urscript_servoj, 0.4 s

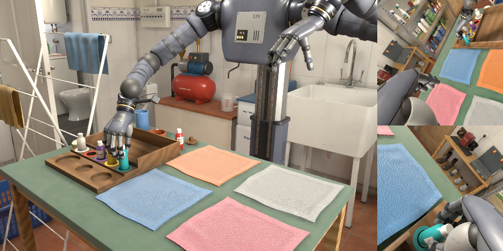R joints 44 33 -60 79 41 -49 21, 622 -166 85, 0 0 -100, 93 36 0, 24, tips 15 27 124, 22 66 125, 4 67 125, -13 61 122, -28 63 109. L joints 4 78 15 136 92 -76 5, 380 280 382, 0 0 -100, -77 64 0, 96, tips 15 12 123, 21 -106 124, 4 -106 125, -13 -107 122, -28 -104 102. Torso joints 871. Base. Camera 1237 634 507, -73 -61 -32, -64 77 -1
servoj([0.7712, 0.5798, -1.0403, 1.3764, 0.7158, -0.8534, 0.3691]) # right
rq_move(190) # right
set_thumb([0.015, 0.027, 0.124]) # right
set_index([0.022, 0.066, 0.125]) # right
set_middle([0.004, 0.067, 0.125]) # right
set_ring([-0.013, 0.061, 0.122]) # right
set_little([-0.028, 0.063, 0.109]) # right
servoj([0.0721, 1.3542, 0.2651, 2.3676, 1.5984, -1.3183, 0.0889]) # left
rq_move(0) # left
set_thumb([0.015, 0.012, 0.123]) # left
set_index([0.021, -0.106, 0.124]) # left
set_middle([0.004, -0.106, 0.125]) # left
set_ring([-0.013, -0.107, 0.122]) # left
set_little([-0.028, -0.104, 0.102]) # left
set_torso([0.871])
set_base([0.000, 0.000, 0.0000])

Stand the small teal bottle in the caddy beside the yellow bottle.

servoj([0.7602, 0.5643, -1.0523, 1.3310, 0.7097, -0.8109, 0.3600]) # right
rq_move(230) # right
set_thumb([0.017, 0.043, 0.120]) # right
set_index([0.021, 0.056, 0.122]) # right
set_middle([0.004, 0.062, 0.123]) # right
set_ring([-0.013, 0.062, 0.122]) # right
servoj([0.0725, 1.3544, 0.2662, 2.3671, 1.5999, -1.3192, 0.0888]) # left
set_base([0.000, 0.000, 0.0002])
